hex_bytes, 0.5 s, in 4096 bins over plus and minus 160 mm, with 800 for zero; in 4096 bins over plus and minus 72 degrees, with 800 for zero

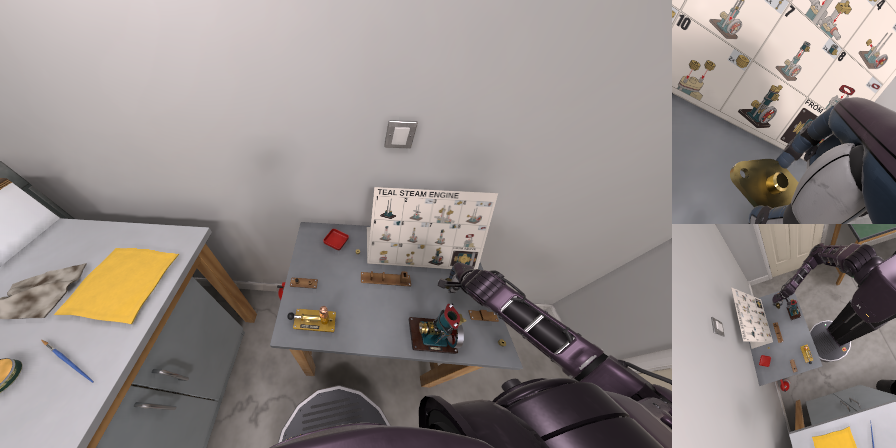R 352 633 320, 1 100 3, 36 -3 93, 21, tips 13 15 104, 13 61 105, 5 37 52, -9 36 47, -18 35 42. Base. Camera 769, 0 75 66, 100 0 0

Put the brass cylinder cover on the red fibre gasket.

8116EE6808008185CAECA800800800800800800800800800800800800800800800800800800
